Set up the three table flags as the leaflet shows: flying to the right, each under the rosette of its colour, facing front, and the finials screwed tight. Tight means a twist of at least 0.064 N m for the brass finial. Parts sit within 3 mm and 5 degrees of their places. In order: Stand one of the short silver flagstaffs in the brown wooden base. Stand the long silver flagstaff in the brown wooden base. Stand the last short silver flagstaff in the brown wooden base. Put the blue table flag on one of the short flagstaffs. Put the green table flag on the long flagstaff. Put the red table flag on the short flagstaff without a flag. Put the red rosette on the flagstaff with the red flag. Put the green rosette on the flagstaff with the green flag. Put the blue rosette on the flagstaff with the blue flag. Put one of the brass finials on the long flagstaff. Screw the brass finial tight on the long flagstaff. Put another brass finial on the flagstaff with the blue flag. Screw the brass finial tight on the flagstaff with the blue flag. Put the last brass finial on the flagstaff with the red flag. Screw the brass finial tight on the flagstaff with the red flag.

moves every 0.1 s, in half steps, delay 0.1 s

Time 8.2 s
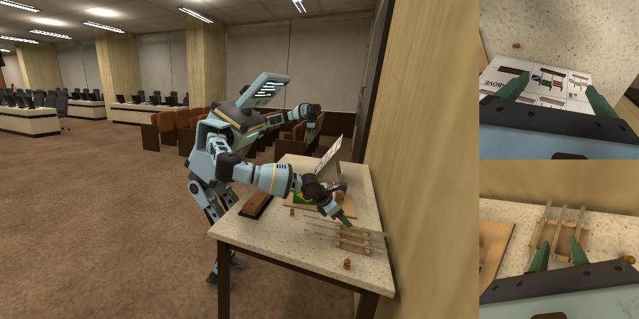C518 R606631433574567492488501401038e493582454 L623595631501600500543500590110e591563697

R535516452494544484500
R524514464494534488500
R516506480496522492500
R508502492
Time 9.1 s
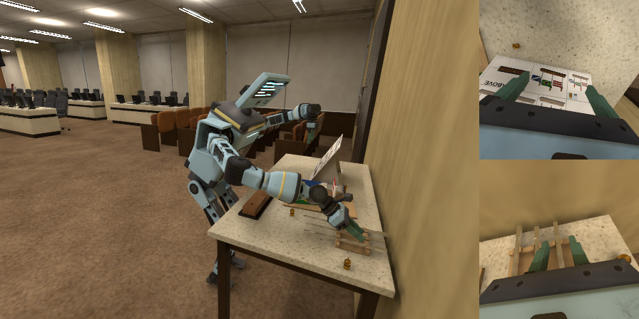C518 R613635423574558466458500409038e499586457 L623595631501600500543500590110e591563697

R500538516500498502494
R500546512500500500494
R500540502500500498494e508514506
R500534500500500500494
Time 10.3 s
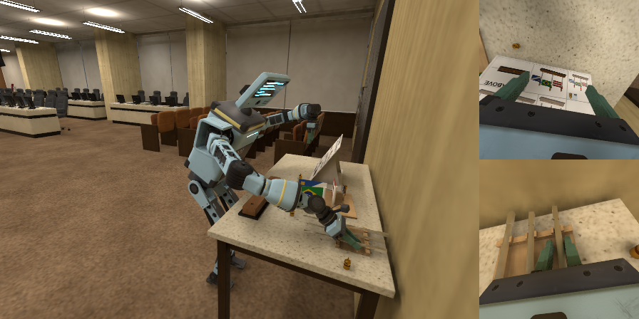C518 R613647425574559466458500409023e501591459 L623596631501600500543500590110e591562697

hold
R500500500500500500494
hold
R500500500500500500496
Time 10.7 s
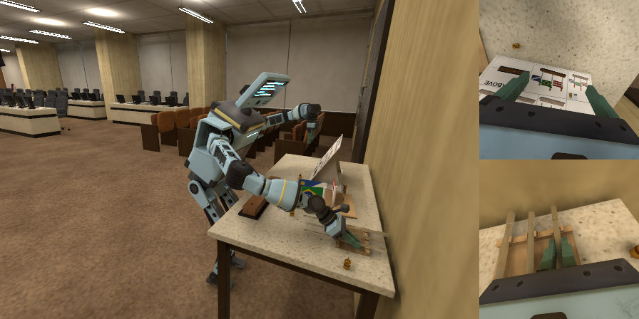C518 R613647425574559466458500409012e501591459 L623595631501600500543500590110e591562697

hold
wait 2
R500490500
R500476500
R500456500
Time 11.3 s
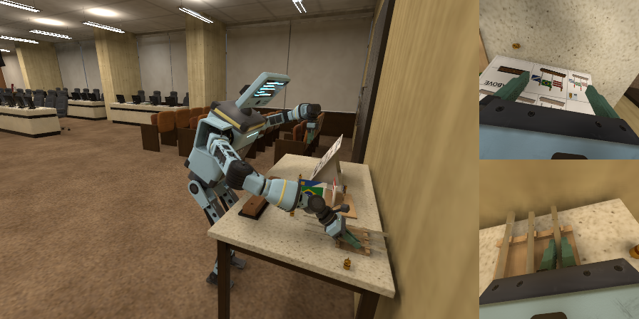C518 R613646425574559466458500409011e501591458 L623596631501600500543500590110e591562697

R494440504502502504500
R470434514506512514500
R442436525512524522500
R420440539520532530500e468448484
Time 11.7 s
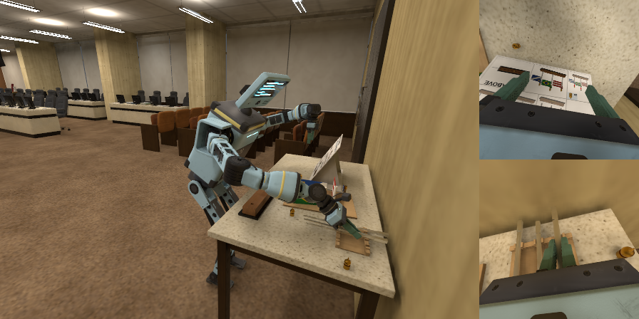C518 R610635426570563465455500411011e498585456 L623596631501600500543500590110e591562697

R403442549528540536500e474444488
R397444553532542538500e478450492
R395442557534542536500e484458496
R395442557536542532500e480464496
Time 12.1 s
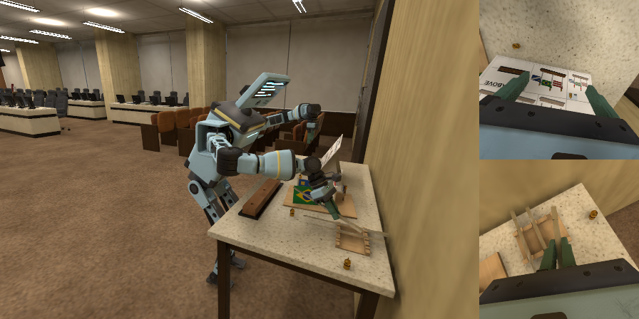C518 R588620437538585464430501429011e490572453 L623596631501600500543500590110e591563697

R397442559538542530500e484464498
R395450563542544528500
R397446565544544523500
R393466567546542521500
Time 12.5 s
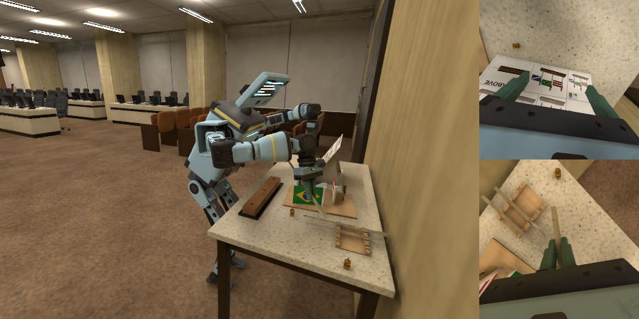C518 R569609448513597479413501451011e486567452 L623595631501600500543500590110e591562697

R393476569546542517500
R391488573548542515500
R391494575550542511500
R391496575550544507500
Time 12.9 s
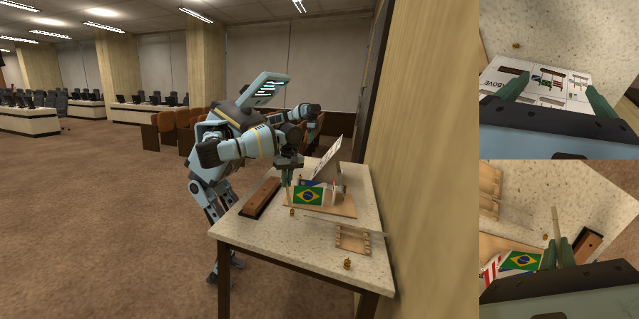C518 R542603465498599514401501484011e466568450 L623596631501600500543500590110e591562697

R393498573548542503500
R399496571548540499500
R409494565544538495500e363510544
R433496549534530494500e395510543
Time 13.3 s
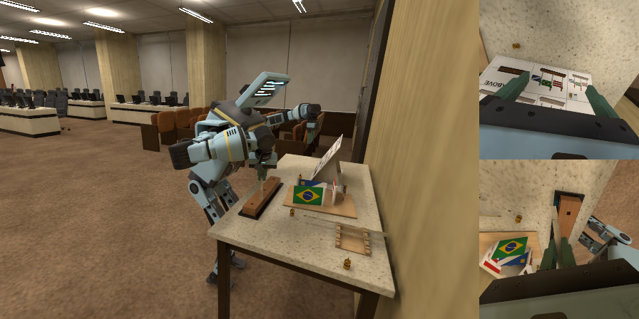C518 R522603478505590543401500511011e445570454 L623596631501600500543500590110e591562697

R458498532522520496500e432510533
R482498516512510498500
R494500504
hold
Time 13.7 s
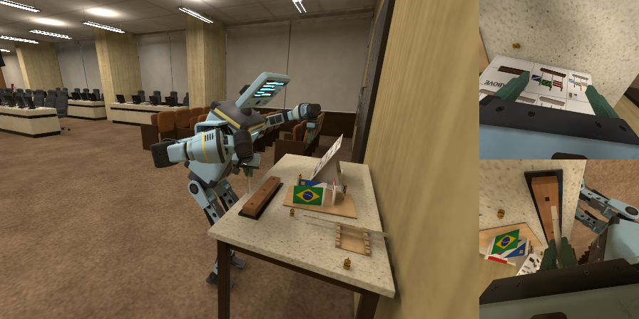C518 R512602486516581556404500527011e428572461 L623595631501600500543500590110e591562697

hold
hold
hold
R500494500e498486502 L500494500e500506496
R500480500500500498500e494458504 L500478500e508512494
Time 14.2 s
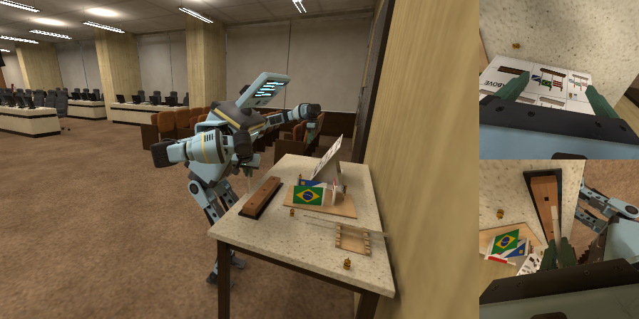C518 R512602486516581557404500527011e428572462 L623595631501600500543500590110e591563697

R500464500e492432506 L500460500498500498500e508506488
R500450500e494420506 L500450500e506498486
R500448502e496424504 L500448500e508496482
R500454502500500500500e496432504 L500456500e504490484
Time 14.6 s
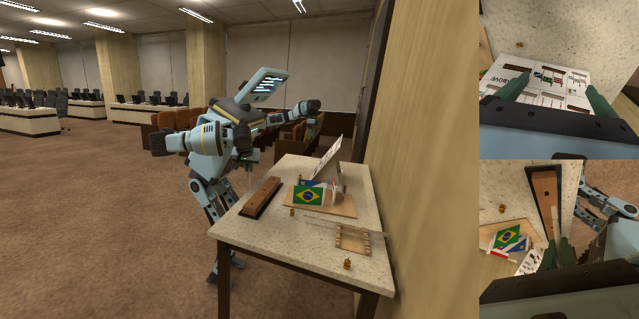C518 R512593486516581556404501527011e427555463 L622586631502600499543500590110e593563694

R500466500e498434504 L500468500e498476492
R500480498e500436502 L500484500e492470500
R500496500502500502500e500454502 L502500500502500502500
R500502500
